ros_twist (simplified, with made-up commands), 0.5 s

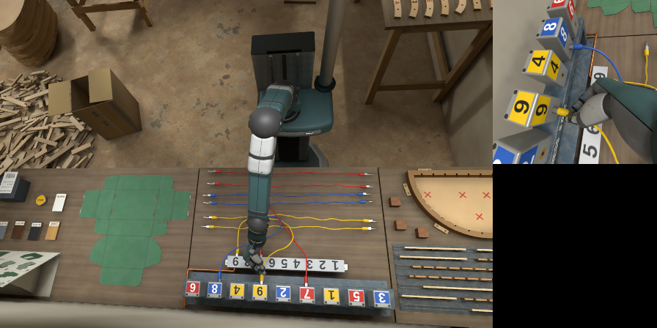R 703 -85 152, 71 45 -54, -1 -76 -65, 0, tips 14 39 125, 16 54 126, 7 43 65. Base. Camera 755 30 1388, -37 -14 -92, -5 99 -14

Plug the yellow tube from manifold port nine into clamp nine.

twist: {linear: {x: -0.028, y: -0.005, z: -0.005}, angular: {x: 0.00, y: 0.00, z: -0.01}}
gripper: {position: 0.000}
thumb: {thumb_x: 0.000, thumb_y: 0.000, thumb_z: 0.000}
index: {index_x: 0.000, index_y: 0.000, index_z: 0.000}
middle: {middle_x: 0.000, middle_y: 0.002, middle_z: -0.002}
cmd_vel: {linear: {x: 0.001, y: 0.000}, angular: {z: 0.003}}
